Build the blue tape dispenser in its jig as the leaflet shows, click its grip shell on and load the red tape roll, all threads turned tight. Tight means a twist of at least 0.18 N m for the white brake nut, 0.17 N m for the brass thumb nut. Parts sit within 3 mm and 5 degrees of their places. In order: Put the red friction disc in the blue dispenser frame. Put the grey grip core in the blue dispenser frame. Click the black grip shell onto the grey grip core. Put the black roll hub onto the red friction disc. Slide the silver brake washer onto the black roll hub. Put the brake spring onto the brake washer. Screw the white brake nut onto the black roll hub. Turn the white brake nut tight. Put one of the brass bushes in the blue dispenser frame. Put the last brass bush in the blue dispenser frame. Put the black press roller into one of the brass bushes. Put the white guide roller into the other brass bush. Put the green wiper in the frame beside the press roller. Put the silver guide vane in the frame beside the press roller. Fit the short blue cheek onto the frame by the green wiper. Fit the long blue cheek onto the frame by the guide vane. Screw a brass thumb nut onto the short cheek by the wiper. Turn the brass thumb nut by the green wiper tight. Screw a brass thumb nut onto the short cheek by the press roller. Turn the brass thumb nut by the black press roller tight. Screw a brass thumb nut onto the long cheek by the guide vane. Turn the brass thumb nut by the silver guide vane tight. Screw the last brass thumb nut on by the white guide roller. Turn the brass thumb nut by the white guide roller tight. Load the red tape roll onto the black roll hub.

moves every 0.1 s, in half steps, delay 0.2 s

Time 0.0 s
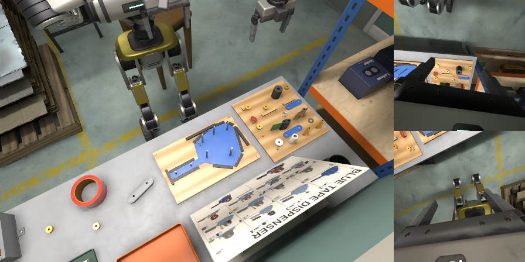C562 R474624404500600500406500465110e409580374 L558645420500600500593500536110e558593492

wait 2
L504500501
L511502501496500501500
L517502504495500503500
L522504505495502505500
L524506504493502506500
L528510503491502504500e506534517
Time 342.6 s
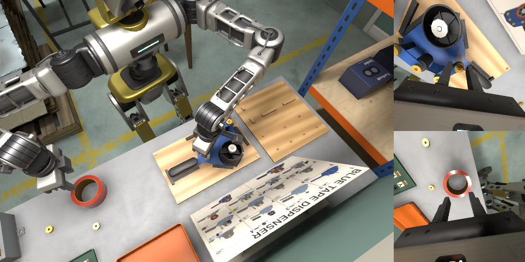C562 R402665297500600500464500593044e341628331 L503682325498600499468499405033e547622384

L500500500502386501500e500498500
L500500500502386501500
L500500500502384500500e500490502
L500500500502384501500
L500498500502386501500
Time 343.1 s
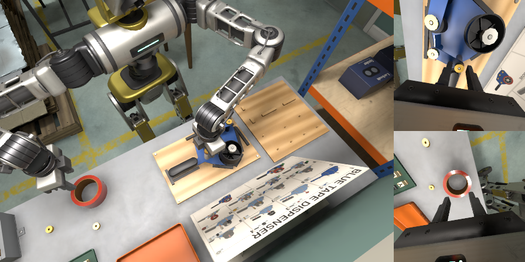C562 R402665297500600500464500593044e341629330 L503682326498600499562501421033e547622384

L500500502504386501500
L500500500502384501500e497494497
L500500500502384501500
L500500500502386501500
L500502500502386501500e500492502
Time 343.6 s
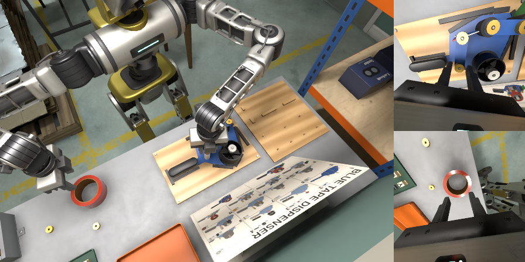C562 R402665297500600500464500593044e341630330 L503681325498600499595502531033e547620384

L500500500502384501500
L498498500502384501500
L500500500502386501500e497494497
L500500500502386501500
L500500500502384501500
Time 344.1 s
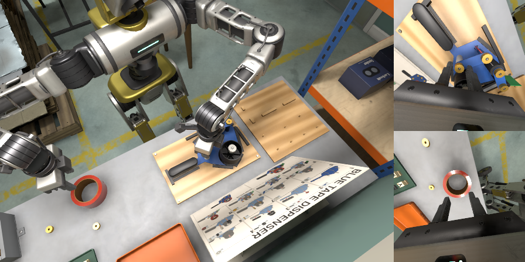C562 R402665297500600500464500593044e341630330 L503682326498600499516501599033e547619384

L500500500502392501500e498492499
L500500500502434500500
L500500500500478500500
hold
L502500500500500500500
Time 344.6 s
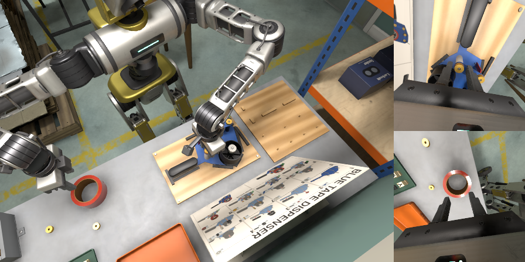C562 R402665297500600500464500593044e341630330 L503682326498600499445500583033e547617384

L500500500500508500482
L500500500500550500500
L500500500498594499500
L500500500498612499500e500502500
L500500500498614499500
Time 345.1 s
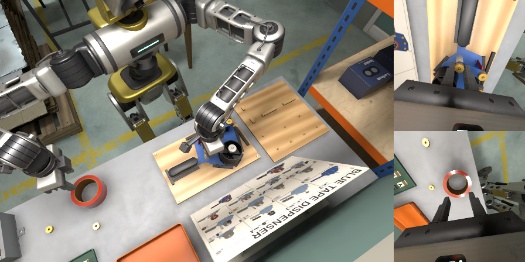C562 R402665297500600500464500593044e341630330 L503682326498600499479500598020e547618384

L500500500498614499500
L500500500498616499500e500502500
L500500500498616499500
L500500500498614499500
L500500500498614499500
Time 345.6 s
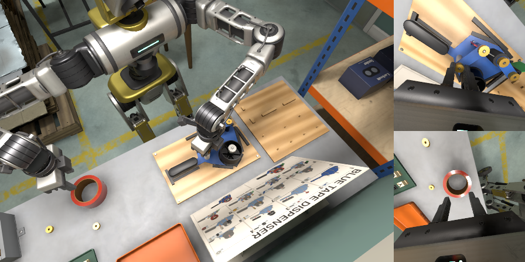C562 R402665297500600500464500593044e341630330 L503682326498600499578502563019e547619384

L500500500498616499500e500500500
L500500500498616499500
L500500500498616499500
L500500500498616499500
L500500500498614499500e500500500
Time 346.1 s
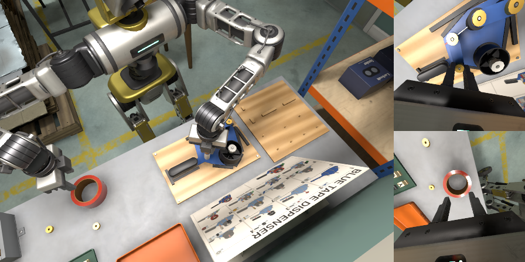C562 R402665297500600500464500593044e341630330 L503682326498600499591502459019e547621384

L500500500498614499500
L500500500498616499500
L500500500498616499500e500502500
L500500500498614499500
L500500500496614499500
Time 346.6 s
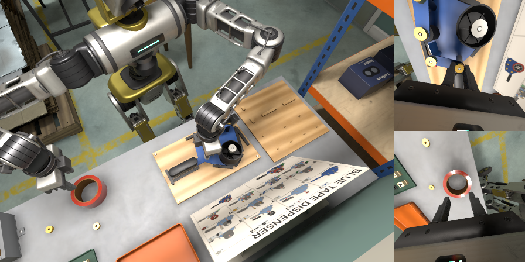C562 R402665297500600500464500593044e341630330 L503682326498600500505500400019e547622384

L500500500496616499500e503500503
L500500500498616499500
L500500500498616499500
L500500500498616499500e500504500
L500500500498614499500
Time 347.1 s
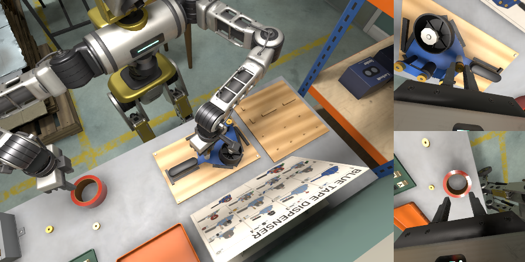C562 R402665297500600500464500593044e341630330 L503682326498600499413498451019e547623384

L500500500498614499500e500500500
L500502500498608499500
L500500500498566500500
L500500500500522500500
hold
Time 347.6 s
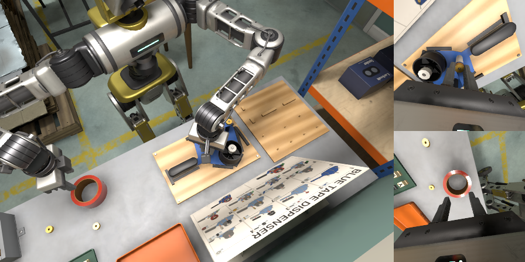C562 R402665297500600500464500593044e341629330 L503682326498600499409498541019e548624384

hold
L500500500502454500513e500492502
L500500500502408501500
L500500500502392501500
L500500500502390501500
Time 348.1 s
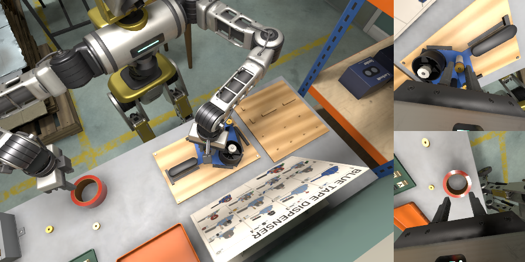C562 R402665297500600500464500593044e341630330 L503682326498600499401498510032e547623384

L500500500502392500500e497494497
L500500500502392500500
L498500500502390501500
L500502500502390501500e500498500
L502500500502392501500
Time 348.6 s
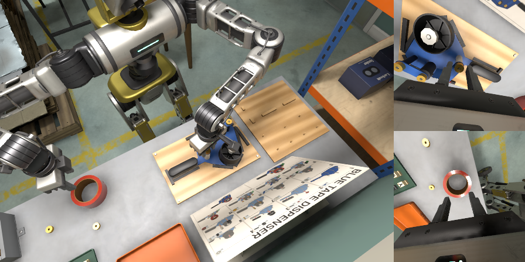C562 R402665297500600500464500593044e341630330 L503682326498600499442498419032e547623384

L500500500502392501500e500490502
L500500500504392501500
L500498500502392501500
L500498500502390501500
L500500500502390501500
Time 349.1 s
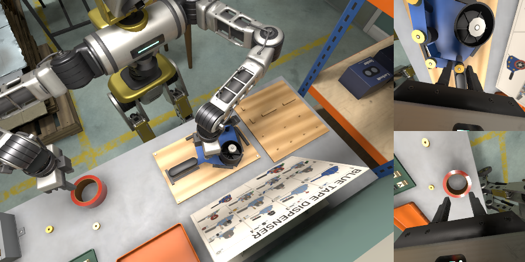C562 R402665297500600500464500593044e341630330 L503682325498600499540500409032e547622384

L498500500502392501500e497492497
L498500500502392501500
L500500500502392501500
L502502500504392501500
L502500500504390501500e498490499
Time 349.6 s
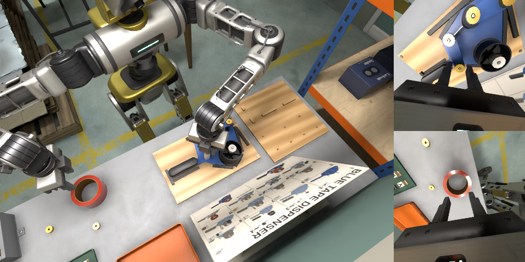C562 R402665297500600500464500593044e341630330 L503682326498600499599502489032e547621384

L498500500502390500500
L500500500502392500500
L500500500502392501500
L500500500502390501500e500496500
L500500500502398501500
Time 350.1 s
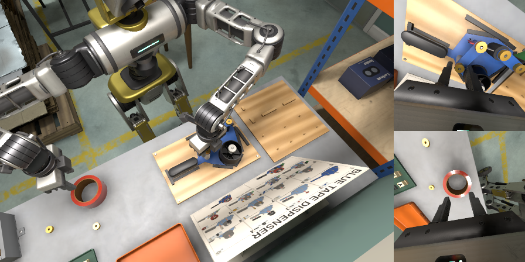C562 R402665297500600500464500593044e341630330 L503682325498600499559502581032e547620384

L500500500500438500500
L500500500500480500500
hold
L500500500500500500500
hold
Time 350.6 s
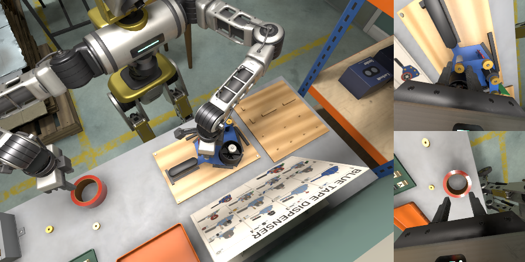C562 R402665297500600500464500593044e341630330 L503682325498600499514501599032e547619384

L500500500500508500467
L500500500498548500500e500496500
L500500500498590499500
L502500500498606499500
L502500500498610499500
L500500500498612499500e500502500
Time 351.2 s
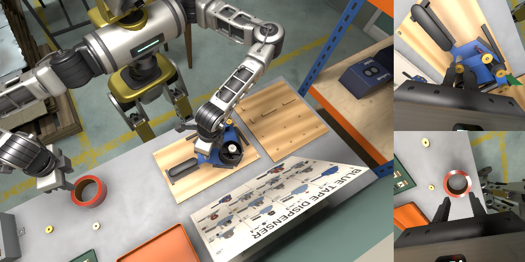C562 R402665297500600500464500593044e341630330 L503682326498600499557502582019e547620384

L500500500498610499500
L500500500498610499500
L500500498498612499500e500502500
L500500498498612499500
L500500498498610499500
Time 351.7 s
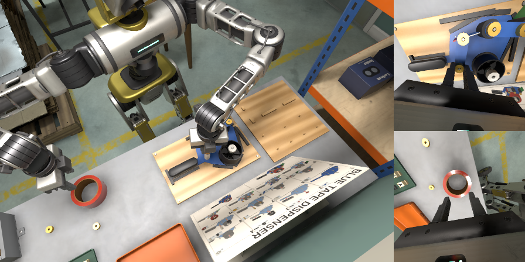C562 R402665297500600500464500593044e341630330 L503682326498600499600502491019e547621384

L500500498498610499500e500504500
L498500500498610499500
L498500500498610499500e500502500
L498500500498612500500
L498500500498612500500e500502500
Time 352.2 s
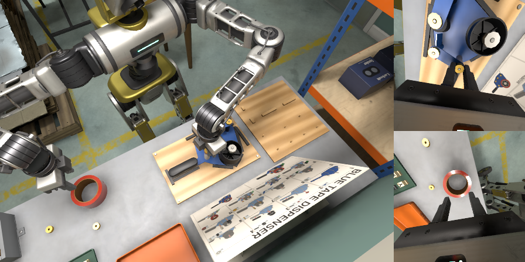C562 R402665297500600500464500593044e341629330 L503682326498600499541500409019e547622384

L498500500496610499500
L498500500496610499500
L500500500498612500500e500500500
L500500500498612500500
L500500500498602499500
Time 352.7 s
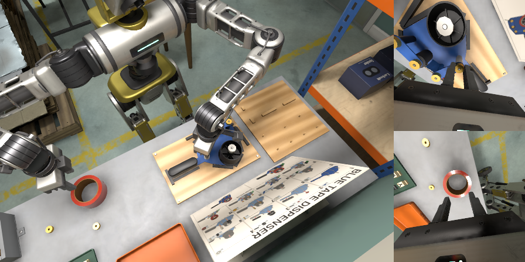C562 R402665297500600500464500593044e341629331 L503682326498600499440498420019e547623384

L500498500498564500500
hold
hold
L500498500500502500500
hold
